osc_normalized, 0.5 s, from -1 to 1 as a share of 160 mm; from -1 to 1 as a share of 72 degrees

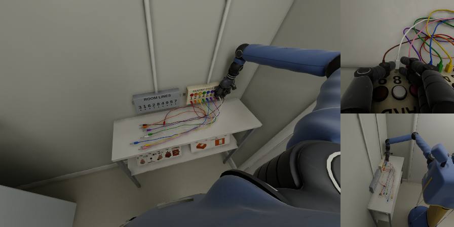R 700 -703 126, 5 12 -99, 12 99 12, 9, tips 0 -15 175, 15 17 179, -15 15 178. Base. Head -22 48. Camera 127 -39 796, 62 -25 -75, -37 -93 0

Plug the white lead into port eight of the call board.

[-0.013, -0.002, 0.015, 0.000, 0.000, 0.000, 0.74, 0.000, -0.029, 0.005, 0.000, 0.018, -0.004, 0.000, 0.029, 0.001, 0.000, 0.000, 0.000, 0.000, 0.000]
